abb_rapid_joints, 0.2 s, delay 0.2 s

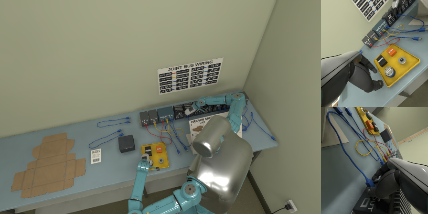R joints 27 80 -47 99 102 -31 -61, 437 -412 51, 21 -12 -97, 56 83 2, 15, tips 16 26 125, 15 68 126, 7 44 71. L joints 83 63 -86 127 69 -53 21, 420 174 172, 0 0 -100, -68 73 0, 15, tips 15 -26 124, 15 -68 125, 6 -43 74. Torso joints 354. Base. Camera -38 546 1492, 40 -49 -78, -81 -58 -5
T_ROB_R: MoveAbsJ [27.1,80.4,-46.9,99.3,102.3,-31.4,-60.7], vmax, fine, tool0;
T_ROB_R: g_MoveTo 15.4;
T_ROB_R: Set_thumb [15.7,25.6,124.5];
T_ROB_R: Set_index [14.9,68.0,125.6];
T_ROB_R: Set_middle [6.7,43.9,71.3];
T_ROB_L: MoveAbsJ [83.2,63.4,-86.0,127.1,68.9,-52.6,21.4], vmax, fine, tool0;
T_ROB_L: g_MoveTo 15.0;
T_ROB_L: Set_thumb [15.4,-25.6,123.9];
T_ROB_L: Set_index [15.4,-67.9,125.1];
T_ROB_L: Set_middle [6.2,-43.4,74.2];
Set_torso [353.9];
Set_base [0.0,0.0,0.0];

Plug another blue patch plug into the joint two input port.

T_ROB_R: MoveAbsJ [28.9,83.5,-45.2,104.1,103.4,-36.1,-58.7], vmax, fine, tool0;
T_ROB_R: g_MoveTo 14.9;
T_ROB_R: Set_thumb [15.6,25.8,124.5];
T_ROB_R: Set_index [14.8,67.5,125.5];
T_ROB_R: Set_middle [5.7,43.9,74.3];
T_ROB_L: g_MoveTo 14.8;
T_ROB_L: Set_thumb [15.8,-25.0,123.6];
T_ROB_L: Set_index [15.9,-67.4,124.9];
T_ROB_L: Set_middle [6.0,-43.4,73.6];
